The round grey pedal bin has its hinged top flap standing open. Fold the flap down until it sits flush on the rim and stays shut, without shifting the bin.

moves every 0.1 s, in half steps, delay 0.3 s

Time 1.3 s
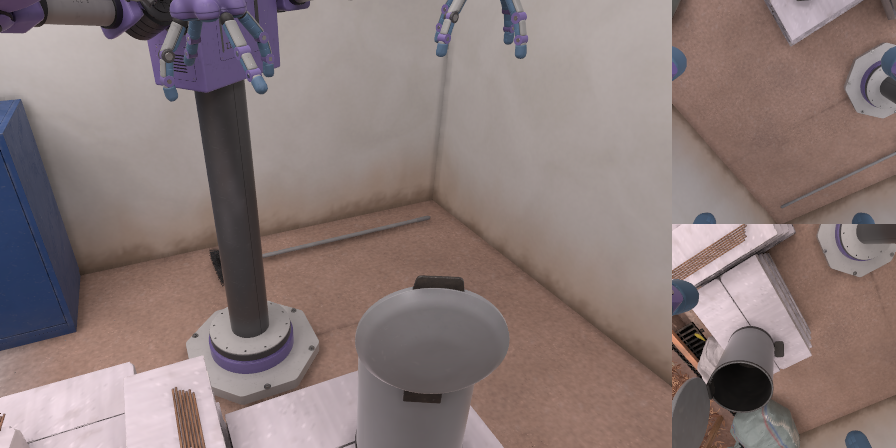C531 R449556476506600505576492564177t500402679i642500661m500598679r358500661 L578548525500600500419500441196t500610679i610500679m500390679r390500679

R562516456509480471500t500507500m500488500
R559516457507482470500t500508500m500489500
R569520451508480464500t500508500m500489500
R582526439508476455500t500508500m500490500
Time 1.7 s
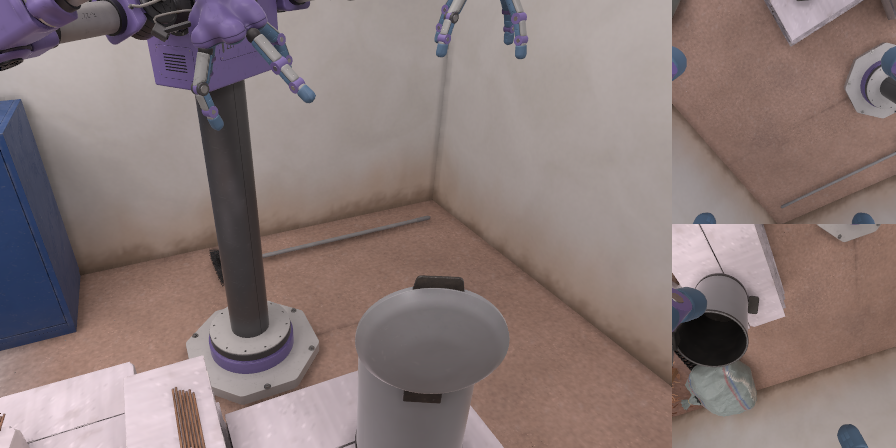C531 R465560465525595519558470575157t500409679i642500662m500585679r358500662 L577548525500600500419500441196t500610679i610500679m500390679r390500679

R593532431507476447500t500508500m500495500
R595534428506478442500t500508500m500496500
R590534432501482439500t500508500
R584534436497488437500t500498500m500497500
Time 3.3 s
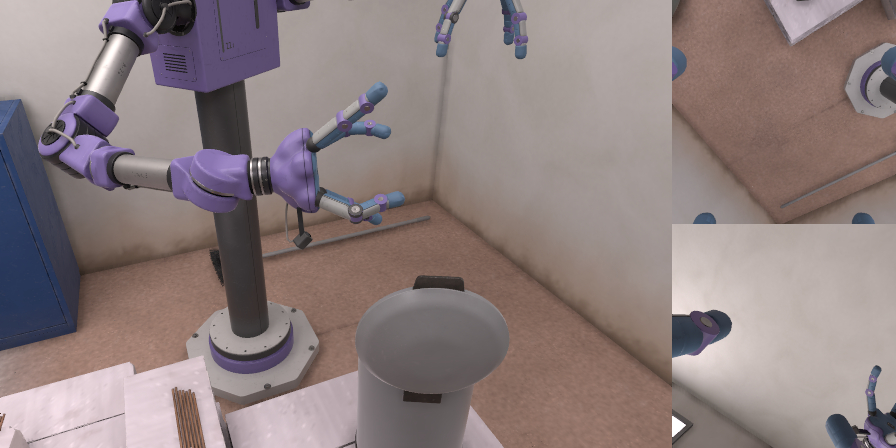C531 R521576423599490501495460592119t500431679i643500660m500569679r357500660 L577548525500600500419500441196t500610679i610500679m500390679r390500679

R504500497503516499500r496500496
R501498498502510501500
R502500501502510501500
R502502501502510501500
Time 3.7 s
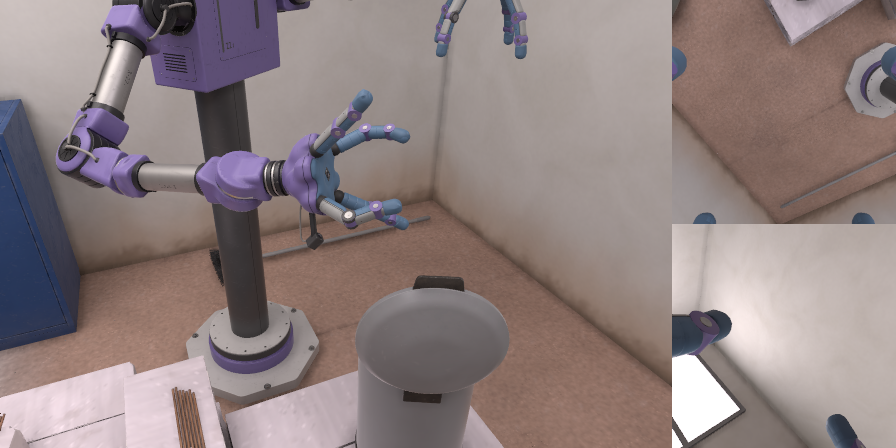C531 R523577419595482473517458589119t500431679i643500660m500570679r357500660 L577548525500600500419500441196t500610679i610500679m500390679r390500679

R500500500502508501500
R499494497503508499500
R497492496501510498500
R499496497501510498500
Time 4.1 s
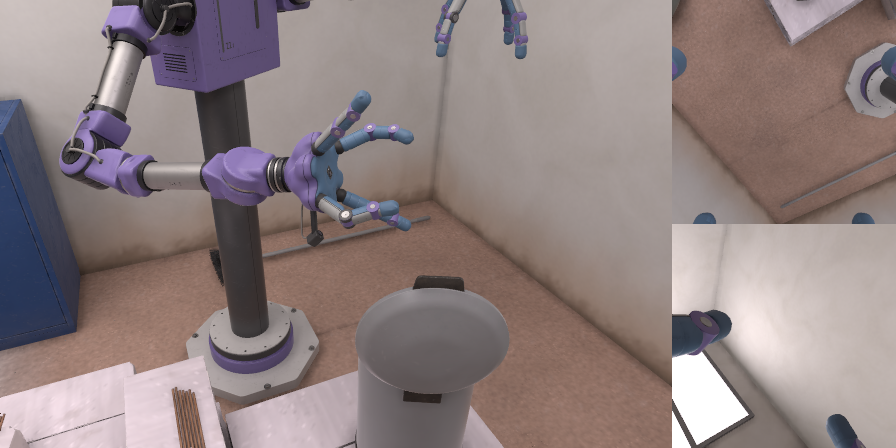C531 R523577419593482467523457587119t500431679i643500660m500570679r357500660 L578548525500600500419500441196t500610679i610500679m500390679r390500679

R503502499502508501500
R504504500504508502500
R503502499503508504500
R500500500503508504500
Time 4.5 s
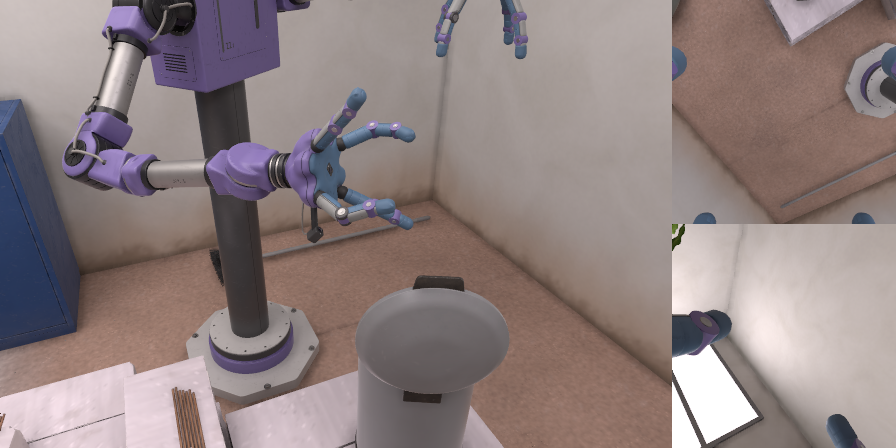C531 R523576418590482461528456585119t500431679i643500660m500570679r357500660 L577548525500600500419500441196t500610679i610500679m500390679r390500679

R498498499504516505500
R496496498508530511500
R494494499510538519500
R494494503511536531500
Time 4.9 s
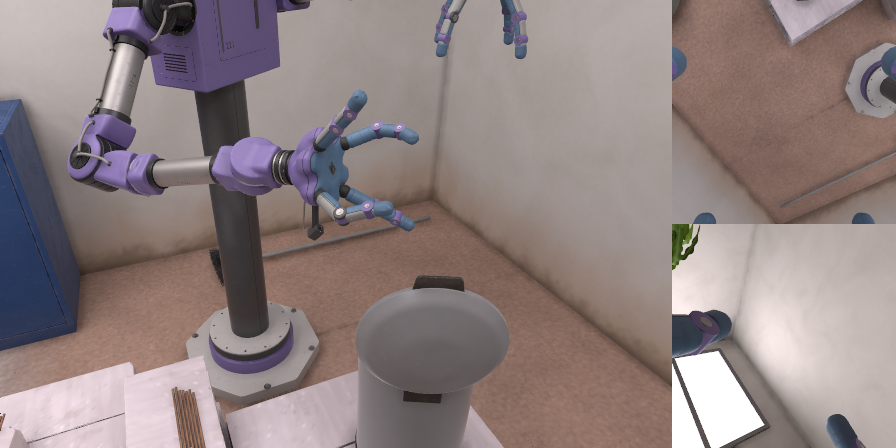C531 R523576418588484455534455583119t500431679i643500660m500570679r357500660 L577548525500600500419500441196t500610679i610500679m500390679r390500679

R494494506511528540500
R495494509508518549500
R497496510504510556500
R498500512500500564500
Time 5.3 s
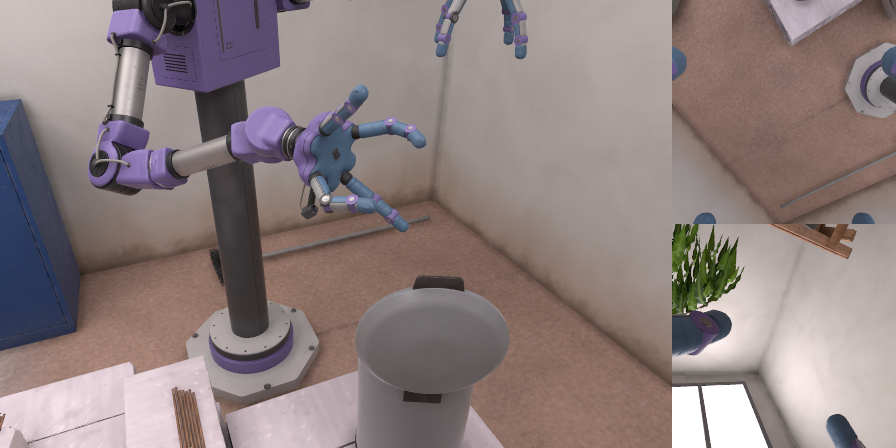C531 R521576417575502434561458568119t500431679i643500660m500570679r357500660 L577548525500600500419500441196t500610679i610500679m500390679r390500679

R497506514499492565500
R496514512499486565500
R497520510500482564500
R497526510499476561500
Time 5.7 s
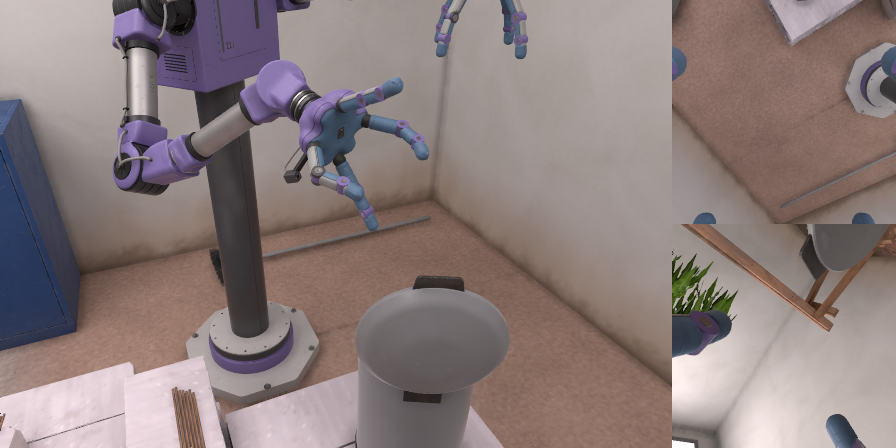C531 R520577419565532431575487564119t500431679i643500660m500570679r357500660 L578548525500600500419500441196t500610679i610500679m500390679r390500679

R495530509498472560500
R494532506499470558500
R494534506501468557500
R494536508502466556500
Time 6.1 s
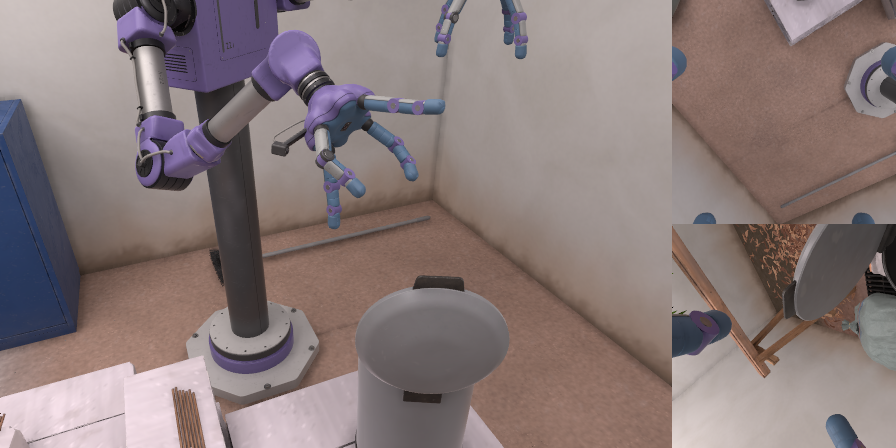C531 R519582422554559440563520575119t500431679i643500660m500570679r357500660 L578548525500600500419500441196t500610679i610500679m500390679r390500679

R494538508501464553500
R494532506501468546500
R495524504502474535500
R496514503503486520500
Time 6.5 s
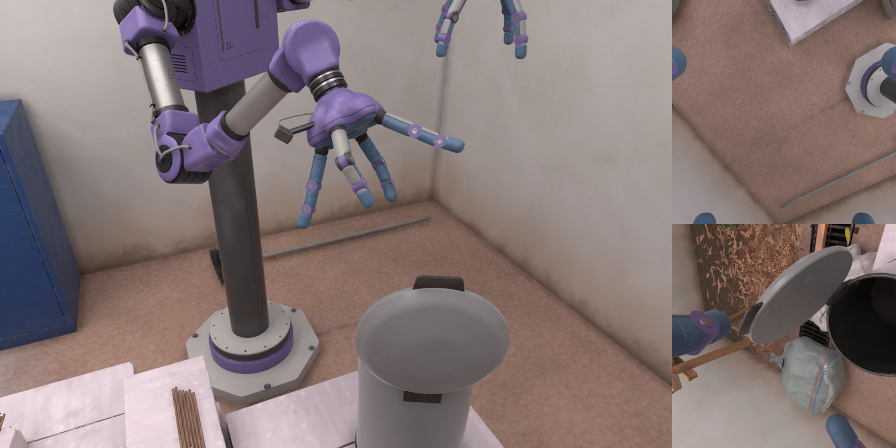C531 R518590424539578451530540587119t500431679i643500660m500570679r357500660 L577548525500600500419500441196t500610679i610500679m500390679r390500679

R499506502501496507500
R500502500
R500500500500500500500
hold
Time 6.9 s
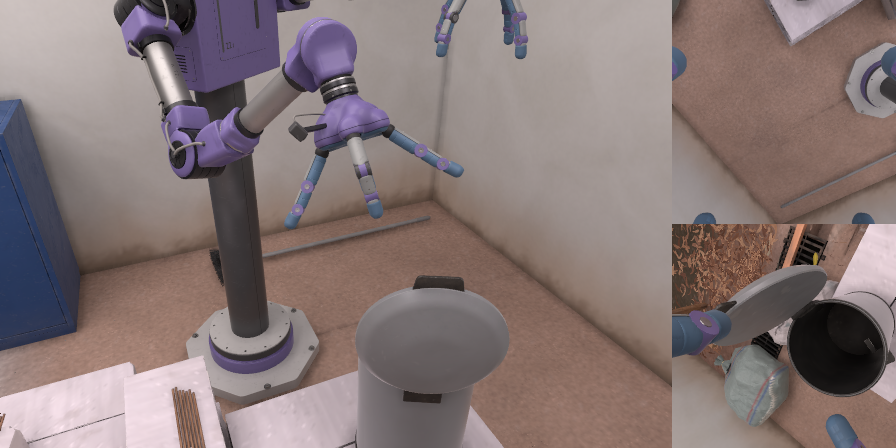C531 R516595425529586458507542590119t500431679i643500660m500570679r357500660 L577548525500600500419500441196t500610679i610500679m500390679r390500679

hold
R522516475
R549534451
R569542437
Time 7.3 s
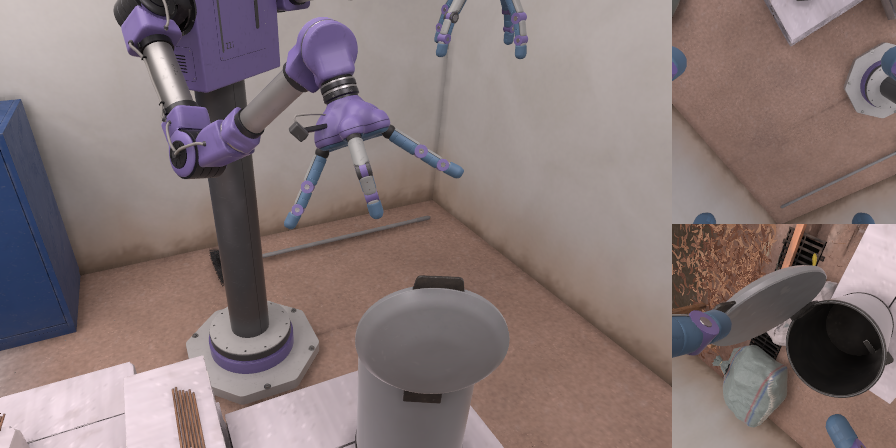C531 R516595425529586458506543590119t500431679i643500660m500570679r357500660 L577548525500600500419500441196t500610679i610500679m500390679r390500679

R575540436498502499500
R565544433
R547552432
R523558444
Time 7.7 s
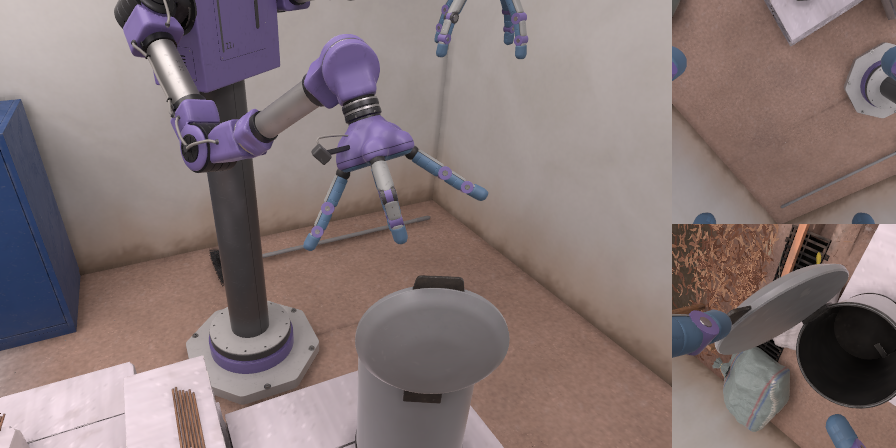C531 R525601417528586458506542591119t500431679i643500660m500570679r357500660 L578548525500600500419500441196t500610679i610500679m500390679r390500679

R504562463
R497560501
R503554538
R507536567497500496500
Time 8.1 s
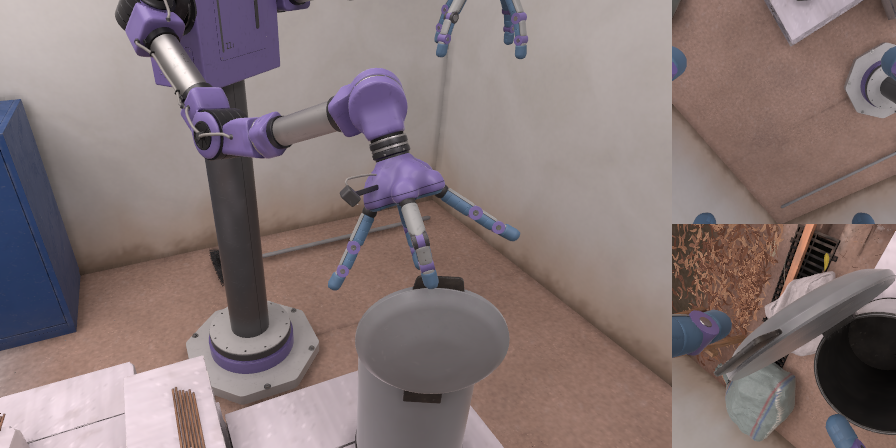C531 R535613403528586458507542591119t500431679i643500660m500570679r357500660 L578548525500600500419500441196t500610679i610500679m500390679r390500679

R509522582
R508516592
R509520598500500500500
R511538594499498497500
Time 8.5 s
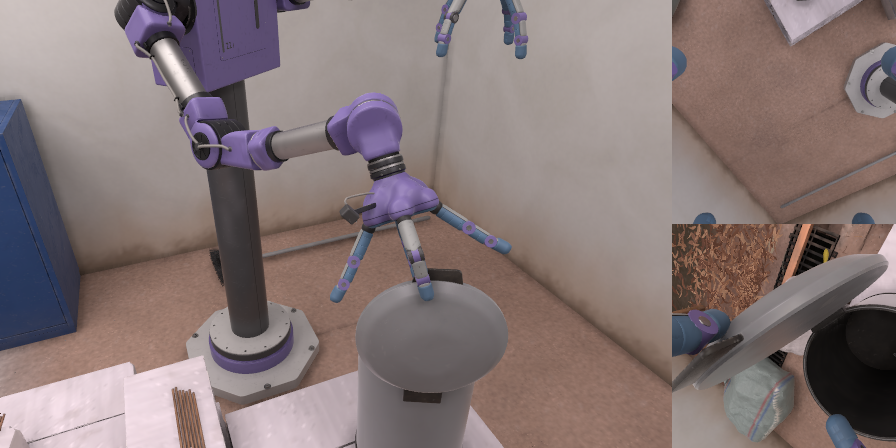C531 R536622412529585457508543590120t500430679i643500660m500570679r357500660 L578548525500600500419500441196t500610679i610500679m500390679r390500679

R510558587
R509574577499498497500
R511582569499498497500t500501501
R509590559497498496500
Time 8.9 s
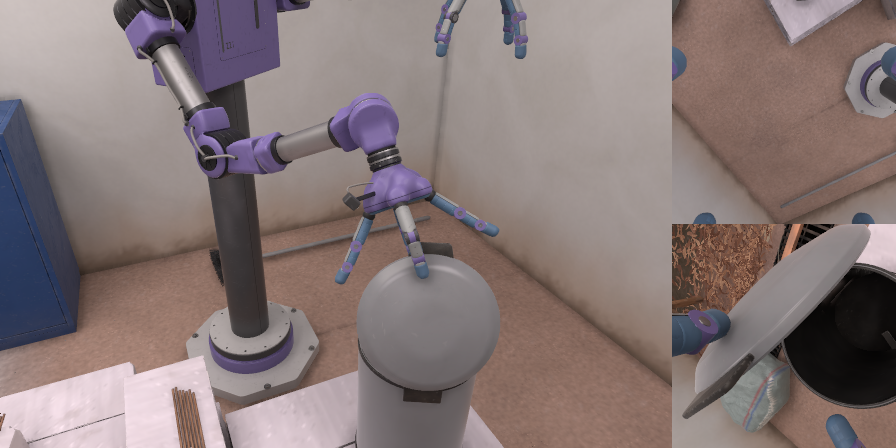C531 R538628431531584456508544589120t500430679i643500660m500570679r357500660 L577548525500600500419500441196t500610679i610500679m500390679r390500679

R508594549497498496500
R507596538497498496500
R507590529498498495500t500500499
R504582518
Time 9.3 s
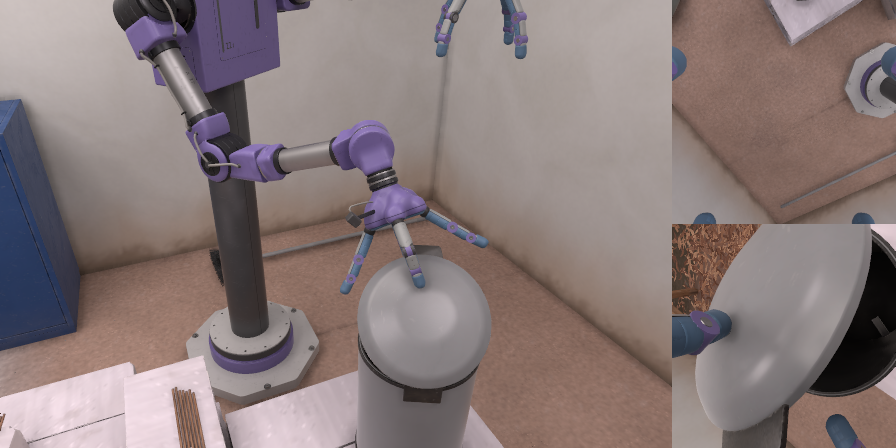C531 R540646445533583455507545589119t500431679i643500660m500570679r357500660 L577548525500600500419500441196t500610679i610500679m500390679r390500679

R502572510499498497500
R503554504
R501538503
R500520500
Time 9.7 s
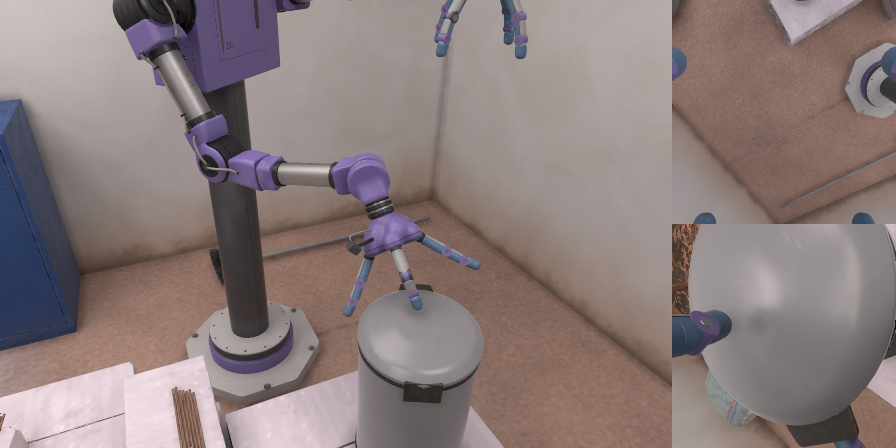C531 R541664450536582454508546588119t500431679i643500660m500570679r357500660 L577548525500600500419500441196t500610679i610500679m500390679r390500679

hold
R500506500500500500500
Rt500501501
hold
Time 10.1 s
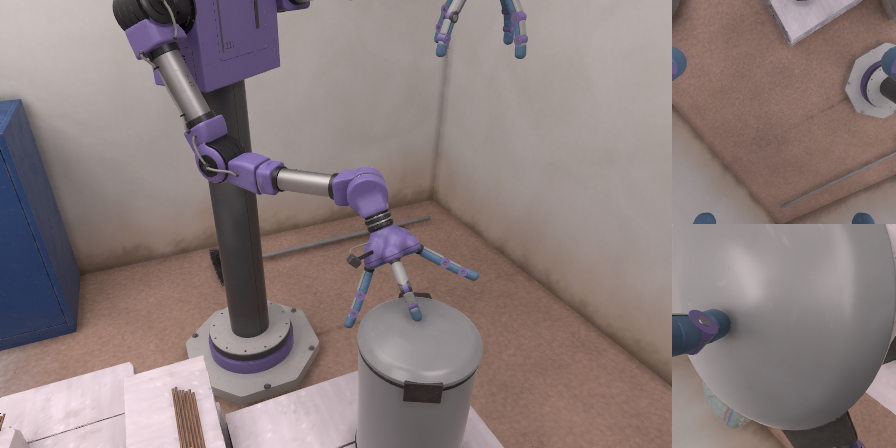C531 R541670451537581454507547588121t500430678i643500660m500570679r357500660 L577548525500600500419500441196t500610679i610500679m500390679r390500679

R498504499
R498500504t500488500m500512500
R500492509t500474499m500524500
R502480522t500457496m500534500
R504468536t500471499m500525500
